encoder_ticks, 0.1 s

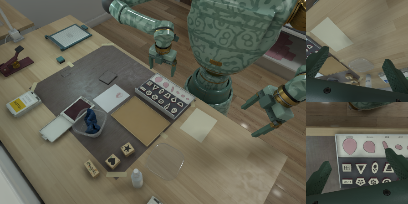R joints 74 59 -85 142 105 -109 118, 307 -213 87, -4 0 -100, 1 100 0, 100. L joints 81 61 -71 123 108 -85 24, 467 196 177, 21 -36 -91, 86 50 0, 100. Torso joints 271. Base. Camera 951 60 753, -54 -26 -80, -46 89 2
2887,2722,1079,3665,3239,807,3393,100,2968,2745,1235,3442,3273,1080,2322,100,271,0,0,2048

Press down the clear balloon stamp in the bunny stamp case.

3019,2646,1086,3623,3445,767,3500,110,2968,2746,1236,3442,3273,1080,2322,100,271,0,0,2048
